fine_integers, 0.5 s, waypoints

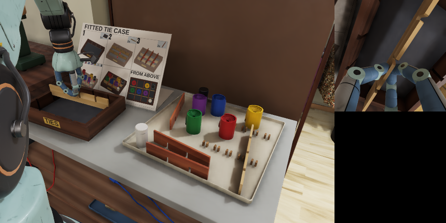R 462 403 76, 1 -1 -100, -100 -5 -1, 0, tips 0 -10 146, 5 5 145, -4 5 146. Base. Camera -65 -249 488, 75 40 -53, 48 -88 1
46239,40287,7610,22768,-21617,302,3,0,-1007,14593,546,484,14529,-443,501,14570,0,0,0

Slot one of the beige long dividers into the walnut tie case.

46265,40310,4667,22676,-21536,207,4403,0,2202,12172,-2911,-1744,10880,2956,-1723,10753,-8,25,0
